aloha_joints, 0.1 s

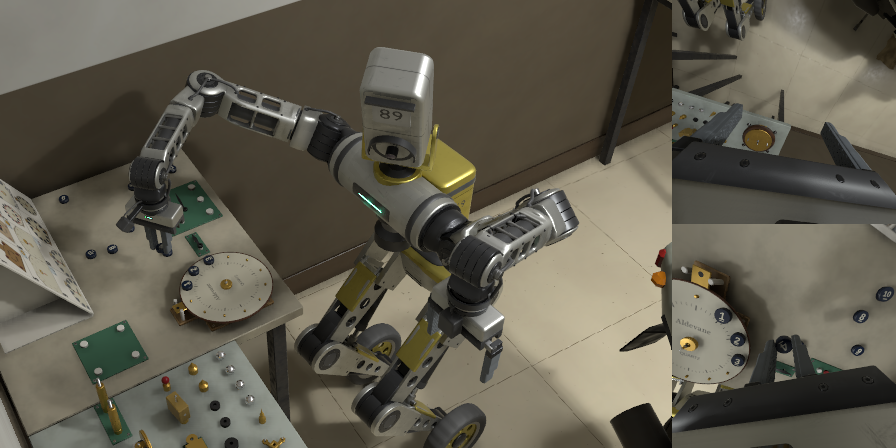R joints 118 46 -111 89 -72 90 7, 484 -260 83, 0 -1 -100, 52 -85 1, 22. L joints 0 143 4 67 140 -111 -11, 325 466 334, 0 0 -100, 0 100 0, 110. Torso joints 235. Base. Camera 1021 1009 1469, -45 -55 -70, -78 62 1
[0.006, 2.492, 0.070, 1.169, 2.441, -1.933, -0.197, 1.00, 2.057, 0.808, -1.941, 1.547, -1.250, 1.576, 0.125, 0.20, 0.235, 0.000, 0.000, 0.000]

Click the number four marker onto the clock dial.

[0.005, 2.493, 0.070, 1.168, 2.441, -1.933, -0.198, 1.00, 2.077, 0.842, -1.921, 1.676, -1.238, 1.575, -0.221, 0.00, 0.234, 0.000, 0.000, 0.000]
